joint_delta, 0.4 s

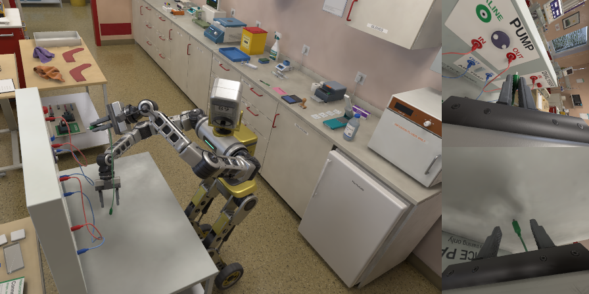R joints 70 30 -73 68 -85 64 135, 580 -89 45, 14 54 -83, -97 26 0, 56. L joints 118 11 -72 65 71 -65 -95, 607 -32 517, 82 -41 -41, 0 -71 71, 12. Torso joints 355. Base. Camera 812 968 1168, -50 -63 -59, -83 55 11

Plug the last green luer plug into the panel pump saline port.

R490459496460492475490480 L500500500500500500500488 B500500500
